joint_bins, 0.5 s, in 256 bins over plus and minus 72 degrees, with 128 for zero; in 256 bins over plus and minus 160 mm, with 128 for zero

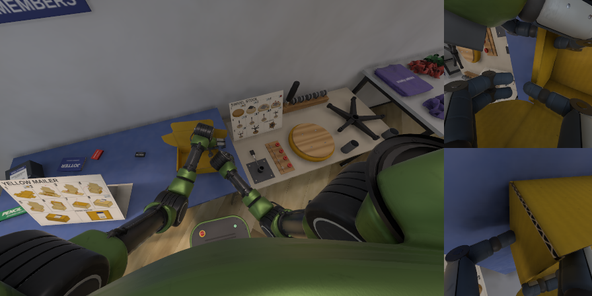R joints -26 -4 92 -32 -80 -52, 497 -74 22, 42 28 -86, -7 96 27, 5, tips 0 -10 126, 12 12 131, -12 11 129. L joints -29 19 76 -6 -88 -65, 551 -100 90, 9 -61 -79, 15 79 -60, 13, tips 0 16 129, 12 -15 131, -12 -15 131. Torso joints 695. Base. Camera 93 -13 903, 48 -10 -87, -20 -98 0

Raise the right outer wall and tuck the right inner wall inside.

128 127 129 128 128 128 29 128 122 128 128 134 129 128 137 131 128 127 138 128 120 127 52 128 112 124 128 128 128 128 128 128 129 128 128 128
